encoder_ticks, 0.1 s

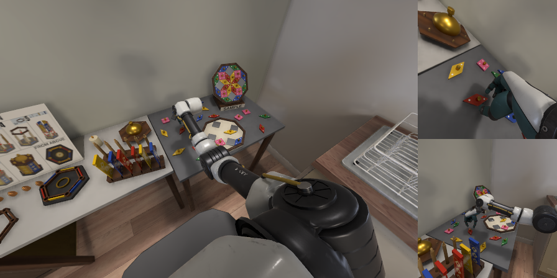R joints 46 5 57 12 -63 -13, 680 -262 833, 3 0 -100, 99 15 3, 18, tips 15 24 125, 15 70 126, 6 43 74, -10 40 66, -22 39 60. Torso joints 337. Base. Camera 80 -46 1433, 53 -37 -76, -55 -84 2
2572,2110,2698,2185,1332,1898,18,15,24,125,15,70,126,6,43,74,-10,40,66,-22,39,60,337,0,0,2048

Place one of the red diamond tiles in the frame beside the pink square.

2584,2101,2654,2179,1364,1901,18,15,24,125,16,70,126,6,44,74,-10,40,65,-21,39,60,337,0,0,2048
